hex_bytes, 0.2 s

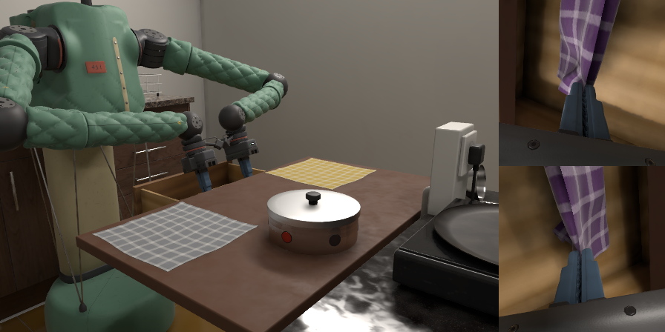R -133 404 1198, 26 94 -23, 70 -35 -62, 2. L -9 403 1337, 26 94 -23, -70 34 62, 2. Base. Camera 1146, 0 26 97, 100 2 0

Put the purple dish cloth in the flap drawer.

80477C82B800800800F8880788F829800800800F88800800800
